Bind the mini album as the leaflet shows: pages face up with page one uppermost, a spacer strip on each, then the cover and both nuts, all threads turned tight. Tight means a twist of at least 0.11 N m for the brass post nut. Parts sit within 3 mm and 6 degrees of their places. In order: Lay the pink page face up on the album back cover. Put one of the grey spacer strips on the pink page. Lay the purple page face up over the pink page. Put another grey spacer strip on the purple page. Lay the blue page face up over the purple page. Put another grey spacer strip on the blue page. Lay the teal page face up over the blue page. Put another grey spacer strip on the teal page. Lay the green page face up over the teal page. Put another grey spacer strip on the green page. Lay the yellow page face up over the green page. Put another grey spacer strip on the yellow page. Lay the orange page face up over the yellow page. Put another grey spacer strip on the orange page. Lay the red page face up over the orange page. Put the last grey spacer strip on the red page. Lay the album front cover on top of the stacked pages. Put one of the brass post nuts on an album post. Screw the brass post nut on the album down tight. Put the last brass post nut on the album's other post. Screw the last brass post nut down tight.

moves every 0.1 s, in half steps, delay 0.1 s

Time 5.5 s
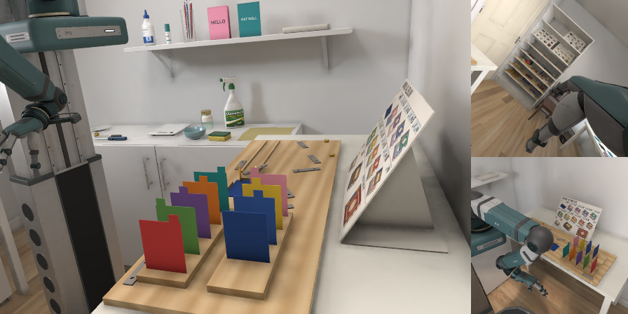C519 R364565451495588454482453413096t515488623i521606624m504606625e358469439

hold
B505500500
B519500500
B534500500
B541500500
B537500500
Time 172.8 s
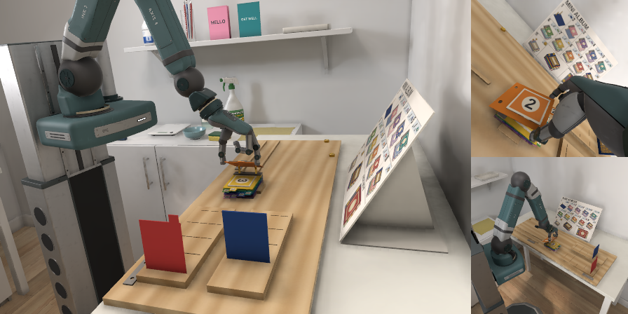C519 R492581478498600497596501470053t516500625i515593626m506544571e430448497

R496526489
hold
hold
hold
hold
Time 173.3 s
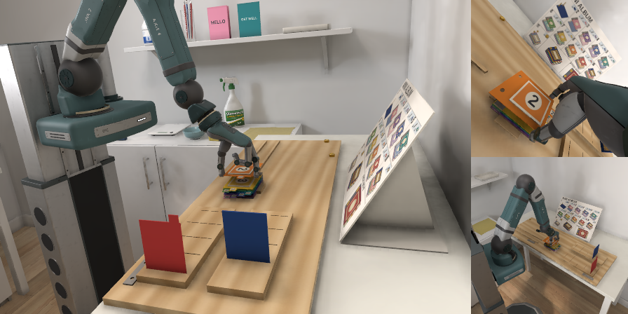C519 R491587475498600495596500470053t516500625i515593626m506544571e435452494

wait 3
R499500494t499503500
R497500488498500501500t499502500
R498500485
R496498486498500501500
R497498488498500501500i500499500
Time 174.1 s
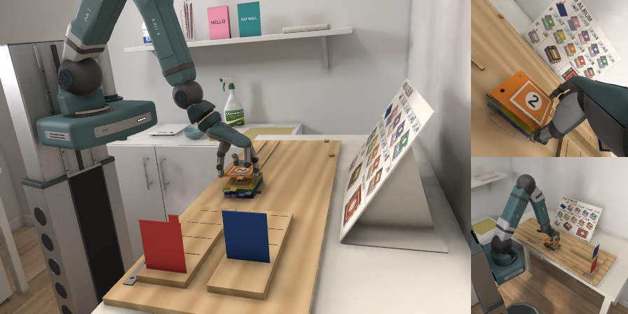C519 R491587473498600494595500470053t515500624i515593626m506544571e434452493

R497500490498500501500
hold
R501502497t500501500
R500502500m500500501
R498504501
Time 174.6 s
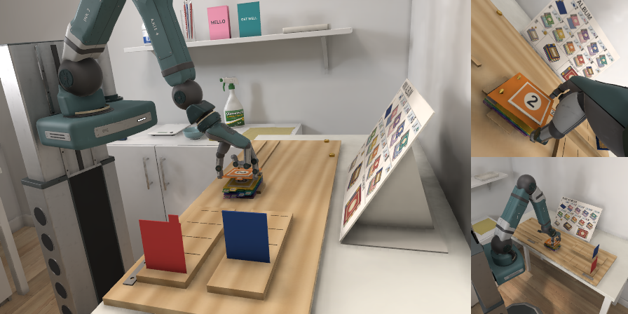C519 R490587471497600493595501470053t515500624i515593625m506544571e434452492

R498508501
R500512500
R500522500
R500530500
R500522500
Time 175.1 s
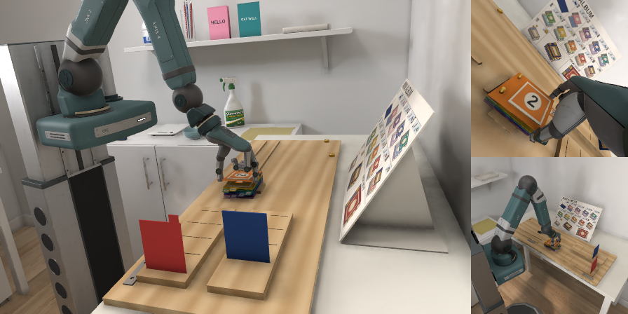C519 R490590471497600493595501470053t515500624i515593625m506544572e436454491

Rt501502500
hold
hold
hold
Rt500501500i500499500
hold
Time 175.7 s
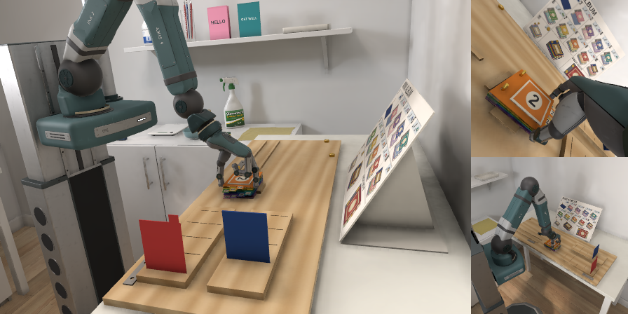C519 R490593471497600493595501470053t516500624i515593625m506544572e439456491

Rt500499500i500501500
Rt500497500i500503500
Rt500496500i500504500
hold
Rm500500501
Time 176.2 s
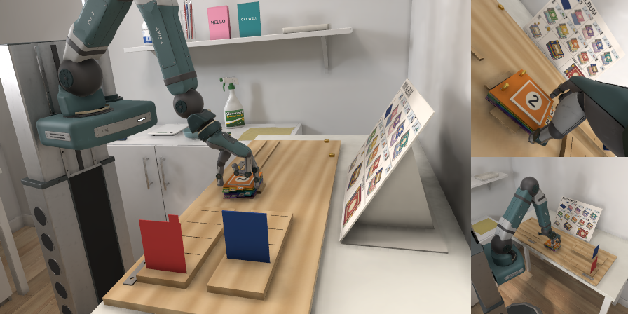C519 R490592471497600493595501470059t516497624i515597625m506544572e439456491

Rm500500502
hold
R500490500
R500476500t499507500i500493500
R499460503t500511496i500487492
R498454508500498500500t500511493i500490494
R494466536503494505500t500507500i500496502m500500499
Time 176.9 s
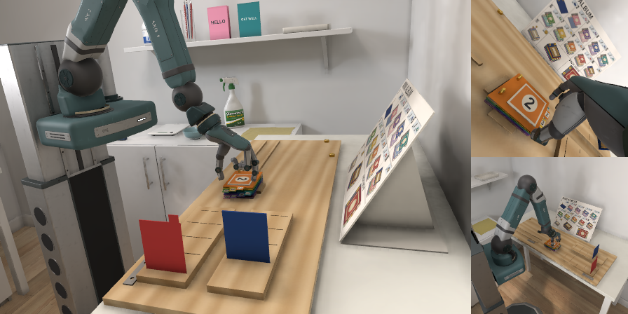C519 R490586472497600493596500471042t515507621i515585620m506544574e433451493

R490484569507488508500t500499500i500501500m500500501
R487500592509484511500t500501495i500498495m500500501
R485508600507482512500t500503497i500498499m500499500
R484512602508480514500t500500497i500501497
R485514607508480514500t500501500i501499499
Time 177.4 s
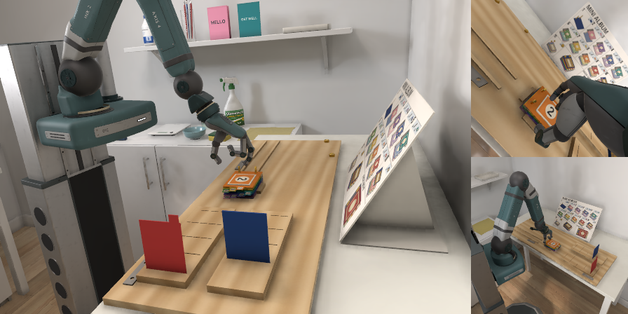C519 R486585491490599497598510483039t515510618i515584620m506543574e431448501

R486514609507478512500t500504499i501496498m500500499
R485514607505478513500t500500499i500501500m500501500
R483514605505478513500t500502499i500498500m500501499
R487516599504480514500t500504500i500495500m500500497
R490524573503484510500t500498498i500501498m500500501
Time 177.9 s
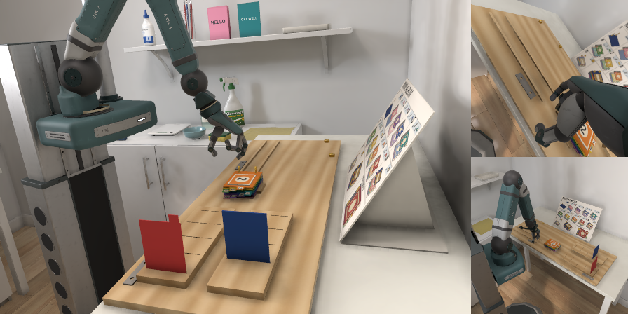C519 R482588516479598498598521502036t516512617i516582618m506544573e433448512

R495530543t500497500i500503500
R498522520t500496502i500505502
Rt500497504i500504504
R499500505500500500500t500496504i500504504
R499500503
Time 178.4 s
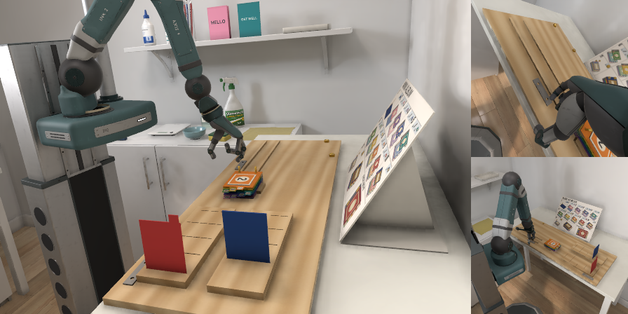C519 R481593524476597498597525508042t515508619i515586621m506544574e438451517

hold
hold
hold
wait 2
R500510500
R500520500t499499500
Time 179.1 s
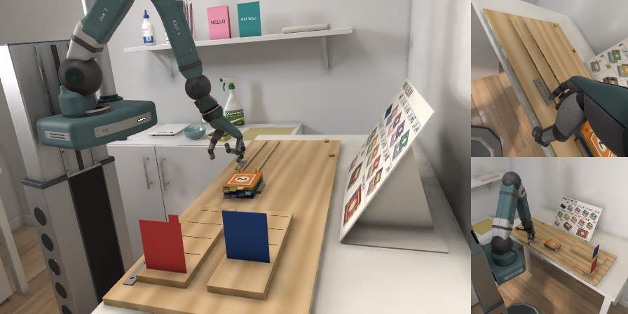C519 R481593524475597498597525508045t515506621i515588622m506544574e438451517

R500522500
R500518500t499500500
R500510500
R496506498
R493506488499502503500
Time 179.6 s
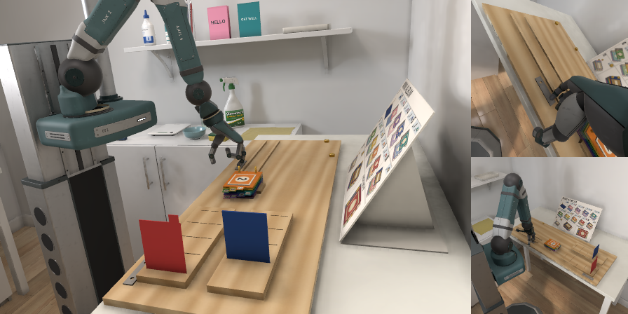C519 R481596524476597498597524508044t514506621i516587622m506544574e441454517

R490506476499506503500
R485506467499510503500i499502500
R486506464499510503500
R487506463499510503500i498502500
R490506464499510503500
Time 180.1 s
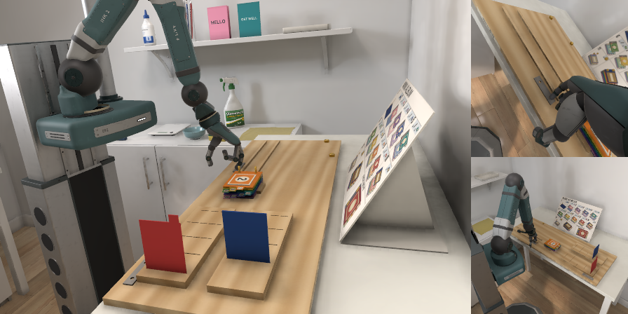C519 R479596519477597499597523502045t514506621i516588622m506544574e441454514

R494506462499512503500
R501506462500512504500
R510506466500510504500
R519506470499506503500
R525504476499506503500
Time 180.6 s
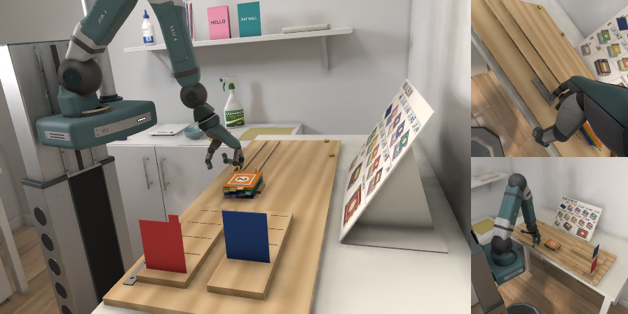C519 R480597511476597502597524494042t514506621i515583622m506544574e441454509

R529504478i498507500
R533504481t501500500i498510500
R532504483500504500500i499511500
R533504485i499512500
R532504488i500513500
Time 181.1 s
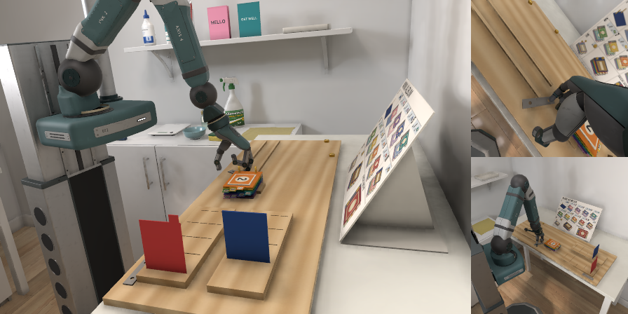C519 R487597507476597502597524491042t515506621i514583622m506544574e443455508

R532504488t499500500i500512500
R533504489501502502500
R533506489i500511500
R532506491t500499500
R533506492i501510500
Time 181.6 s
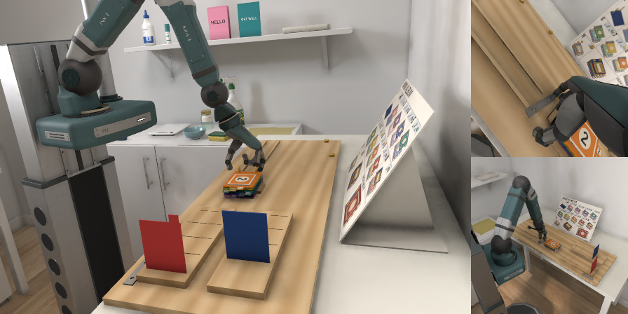C519 R495596505476597503597524490045t514506621i515588622m506544574e445457507

R534508494
R534508494
R534508494
R534508494
R529508494
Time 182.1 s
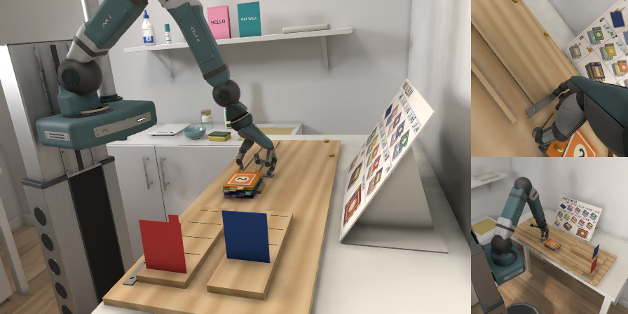C519 R503596504476597502597524490045t515505621i515588622m506544574e447460506

R519508496t499500500
R510504497501502502500i500512499
R506494499502504499500i499515499
R502486499502506499500
R503486501503508493500i500500499
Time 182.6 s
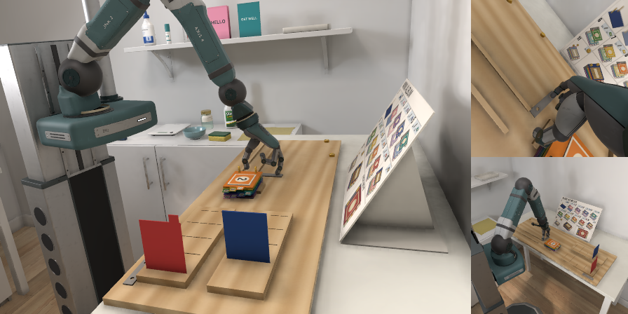C519 R507595503477597504596523488050t514505621i515598622m506544574e448460506

R504492500505512488500i500492500
R506500499505514485500i500491500
R506504499505516485500i500494501
R504504500508516486500t501500500
R505502501508516486500
